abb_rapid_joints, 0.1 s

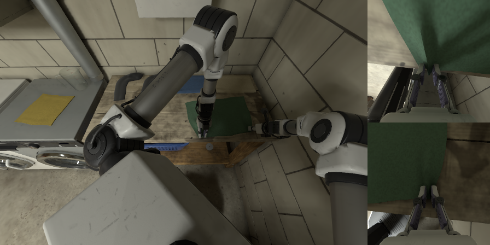R joints 104 -21 71 75 -21 -100, 674 23 882, 30 40 -87, 79 -61 -1, 11. L joints 117 1 115 44 -14 8, 428 213 880, -15 -18 -97, 79 -61 -1, 18. Torso joints 751. Camera 104 50 1551, 39 38 -84, 70 -72 0
T_ROB_R: MoveAbsJ [104.0,-21.1,70.7,75.5,-20.8,-100.1], vmax, fine, tool0;
T_ROB_R: g_MoveTo 10.6;
T_ROB_L: MoveAbsJ [116.7,0.6,115.1,44.2,-14.5,7.6], vmax, fine, tool0;
T_ROB_L: g_MoveTo 17.7;
Set_torso [751.5];

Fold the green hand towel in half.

T_ROB_R: MoveAbsJ [103.8,-21.3,70.8,75.9,-20.3,-100.5], vmax, fine, tool0;
T_ROB_R: g_MoveTo 5.8;
T_ROB_L: MoveAbsJ [116.4,0.5,114.2,44.7,-15.1,7.3], vmax, fine, tool0;
T_ROB_L: g_MoveTo 10.4;
